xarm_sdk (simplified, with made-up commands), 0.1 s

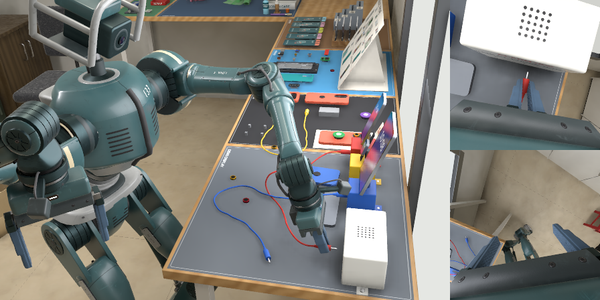R 375 -420 314, 0 -1 -100, -50 -86 1, 110. L 611 56 44, 30 11 -95, 33 -94 0, 12. Base. Camera 936 -747 818, -50 69 -51, 83 55 -7
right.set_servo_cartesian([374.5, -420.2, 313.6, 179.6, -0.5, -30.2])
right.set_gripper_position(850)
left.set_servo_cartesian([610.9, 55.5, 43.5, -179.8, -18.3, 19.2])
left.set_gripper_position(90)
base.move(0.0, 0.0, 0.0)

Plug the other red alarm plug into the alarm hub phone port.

right.set_servo_cartesian([374.5, -420.0, 313.6, 179.6, -0.5, -30.2])
left.set_servo_cartesian([611.9, 63.7, 44.5, -179.9, -18.3, 19.2])
left.set_gripper_position(0)
base.move(0.1, 0.0, 0.0)
